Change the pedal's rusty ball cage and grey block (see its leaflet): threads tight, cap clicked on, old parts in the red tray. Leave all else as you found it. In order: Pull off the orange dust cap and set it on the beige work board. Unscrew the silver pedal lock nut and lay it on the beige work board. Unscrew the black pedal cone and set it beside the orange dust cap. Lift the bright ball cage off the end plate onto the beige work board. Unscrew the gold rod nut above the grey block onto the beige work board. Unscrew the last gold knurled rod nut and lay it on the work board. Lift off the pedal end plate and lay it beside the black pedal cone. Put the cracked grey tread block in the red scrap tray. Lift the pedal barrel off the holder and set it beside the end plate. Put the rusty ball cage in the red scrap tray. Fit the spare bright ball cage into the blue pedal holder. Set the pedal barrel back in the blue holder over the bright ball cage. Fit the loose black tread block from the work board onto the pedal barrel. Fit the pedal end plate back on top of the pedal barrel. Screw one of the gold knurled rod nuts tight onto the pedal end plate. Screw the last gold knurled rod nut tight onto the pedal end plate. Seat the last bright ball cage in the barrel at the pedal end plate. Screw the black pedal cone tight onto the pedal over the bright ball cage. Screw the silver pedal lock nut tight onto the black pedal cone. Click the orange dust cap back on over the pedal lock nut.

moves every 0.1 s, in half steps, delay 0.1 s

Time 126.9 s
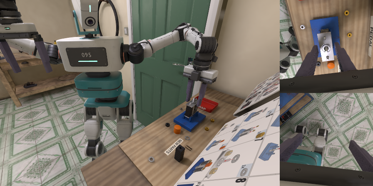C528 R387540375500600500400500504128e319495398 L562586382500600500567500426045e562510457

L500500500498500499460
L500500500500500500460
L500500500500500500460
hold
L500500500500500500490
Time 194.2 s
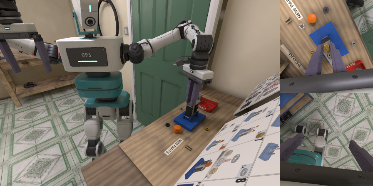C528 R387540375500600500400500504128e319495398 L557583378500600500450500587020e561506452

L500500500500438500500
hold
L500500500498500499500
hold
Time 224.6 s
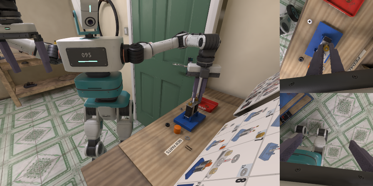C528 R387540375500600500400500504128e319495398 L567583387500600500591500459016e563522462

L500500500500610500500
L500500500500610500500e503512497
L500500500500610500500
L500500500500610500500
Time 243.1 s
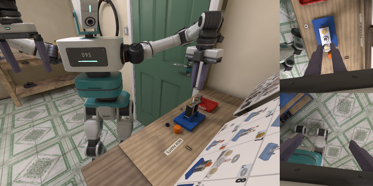C528 R387540375500600500400500504128e319495398 L562566382500600500565500424021e564516455

hold
hold
L501524498
L501544498
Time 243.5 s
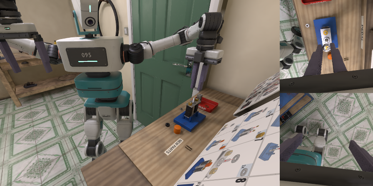C528 R387540375500600500400500504128e319495398 L562566382500600500566500425021e564516455

L500550500
L500548500
L500542500
L500536500
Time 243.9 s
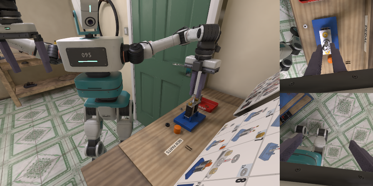C528 R387540375500600500400500504128e319495398 L562577382500600500566500425021e563516457

L500530500
L500524500
L500514500
hold
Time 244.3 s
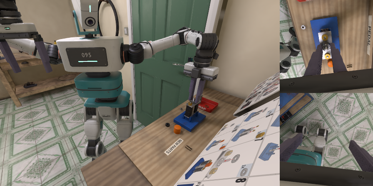C528 R387540375500600500400500504128e319495398 L562583382500600500566500425021e563516457

hold
L500500500500500500510
L500500500500500500508
hold
hold
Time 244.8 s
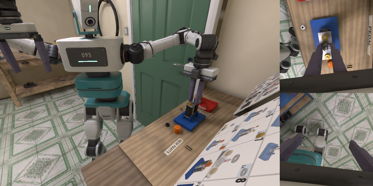C528 R387540375500600500400500504128e319495398 L562583382500600500566500425031e563516457

hold
hold
hold
hold
hold
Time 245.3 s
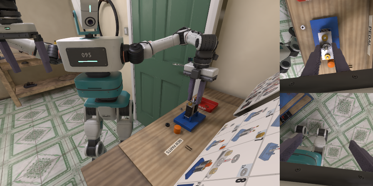C528 R387540375500600500400500504128e319495398 L562583382500600500566500425029e563516457

hold
L500476500
L498452499500494500500
L488446496500468500500
L472458493500438500497
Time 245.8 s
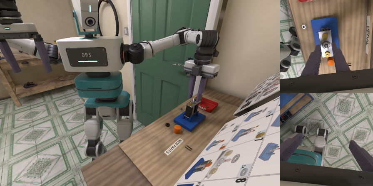C528 R387540375500600500400500504128e319495398 L561577382500600500569500428029e563516456

L447480486500424500500
L428504478500422500500
L424532477500422500500
L430554479499420502500e511512465
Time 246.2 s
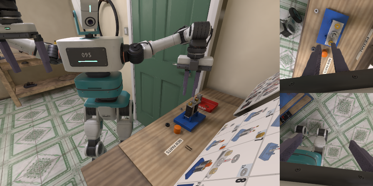C528 R387540375500600500400500504128e319495398 L549574378501600500597499476026e565515450

L440572482500420503500e512518466
L449586484500422503500
L454594486499422502500
L460594488497422500500
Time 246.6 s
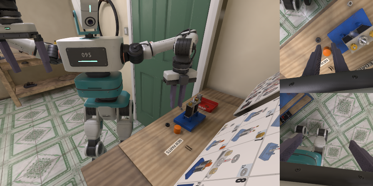C528 R387540375500600500400500504128e319495398 L536591374500600501594499534026e567519442

L474578491499424502500
L484558495499432502500
L494532498500460500500
L497510500500486500500
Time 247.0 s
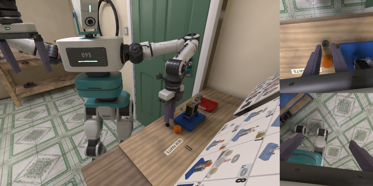C528 R387540375500600500400500504128e319495398 L531607373500600500565500576026e568523436

L500500500
hold
L501502498
L500512500
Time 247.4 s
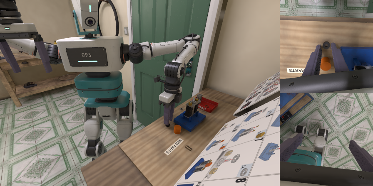C528 R387540375500600500400500504128e319495398 L531607373500600500563500578026e568523436

L500522500
L500522500
L500518500
L500510500
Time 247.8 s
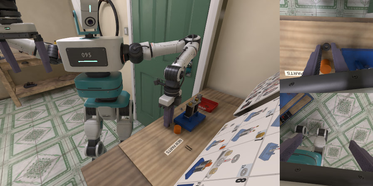C528 R387540375500600500400500504128e319495398 L531612373500600500563500578026e568524435

hold
hold
L500500500500500500473
hold
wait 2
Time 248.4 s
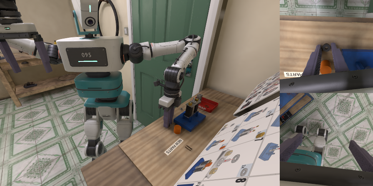C528 R387540375500600500400500504128e319495398 L531612373500600500563500578020e568525435

hold
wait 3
L502476501500486500500
L507450503500470500500
L522430508498452499500
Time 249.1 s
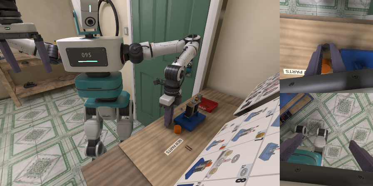C528 R387540375500600500400500504128e319495398 L532607373500600500554500584020e568522437

L535418511500436500500
L544412512502426501500e489468548
L550414515502424501500
L551416516500426500500
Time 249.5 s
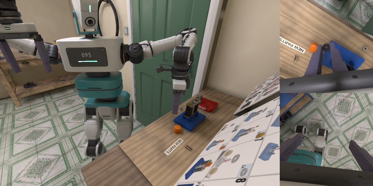C528 R387540375500600500400500504128e319495398 L541588376500600500504500600020e565515447

L551416516500428500500
L553418517500426500500
L556422517501426498500
L556436517501426498500
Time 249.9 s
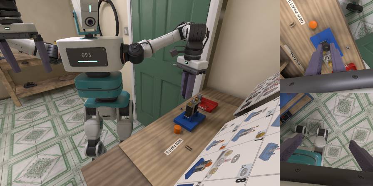C528 R387540375500600500400500504128e319495398 L553570380500600499450500587020e561507454

L553454514500428500500
L541484513500430500500e488482511
L526506509500438500500
L513510503500464500500
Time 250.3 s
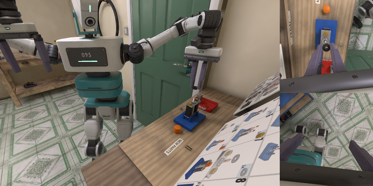C528 R387540375500600500400500504128e319495398 L562565382500600500413500550020e558503457

L504504501501488498500
hold
hold
L498530499
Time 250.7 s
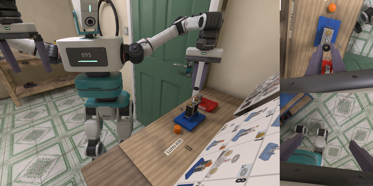C528 R387540375500600500400500504128e319495398 L562566382500600500411500545020e558502457

L498556499
L500556500
L500544500
L500536500
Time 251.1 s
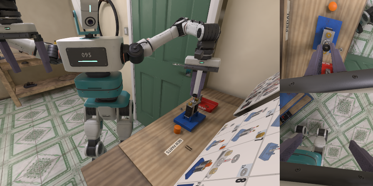C528 R387540375500600500400500504128e319495398 L562577382500600500411500545020e559504457

L500530500
L500518500
hold
hold
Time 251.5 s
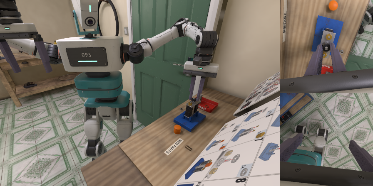C528 R387540375500600500400500504128e319495398 L562581382500600500411500545020e559504457

hold
L500502500500502500500
L500502500500512500500
L500502500500550500500
L500502500500586500500
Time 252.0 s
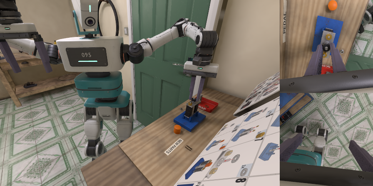C528 R387540375500600500400500504128e319495398 L562581382500600500415500553020e559505457

L500502500500604500500
L500502500500608500500
L500502500500608500500
L500502500500608500500e507524503
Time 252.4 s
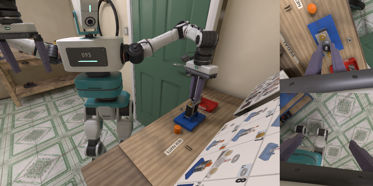C528 R387540375500600500400500504128e319495398 L562581382500600500475500597020e561509457

L500502500500608500500
L500502500500608500500
L500502500500608500500
L500502500500608500500
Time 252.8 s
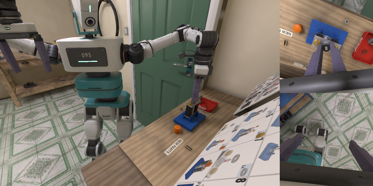C528 R387540375500600500400500504128e319495398 L562581382500600500553500585020e562513458

L500502500500606500500
L500502500500606500500
L502502501500608500500
L502502501500608500500e504518501
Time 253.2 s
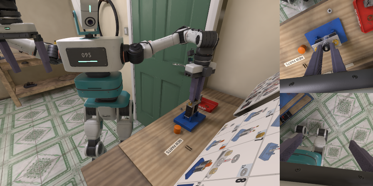C528 R387540375500600500400500504128e319495398 L562581382500600500598500522020e563516457

L502502501500608500500
L502502501500608500500
L502502501500608500500
L502502501500608500500
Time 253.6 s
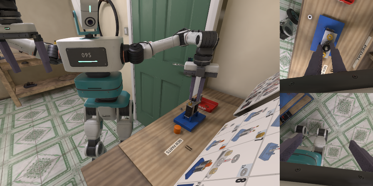C528 R387540375500600500400500504128e319495398 L562581382500600500583500445020e564519457

L502502501500606500500
L502502501500606500500
L502502501498608499500e503516500
L502502501498608499500
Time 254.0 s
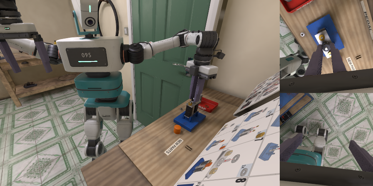C528 R387540375500600500400500504128e319495398 L562581382500600500519500402020e564521457

L502502501500608500500
L503502500500608500500
L503502500500606500500
L503502500498598499510
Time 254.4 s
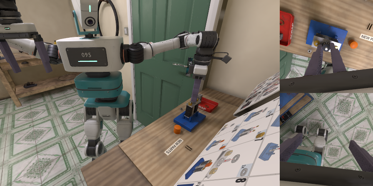C528 R387540375500600500400500504128e319495398 L562581382499600500442500419020e565522457

L501500498498560499507
L501498498500510500500
L501498498500454500500
L500498500500412500500e500498497
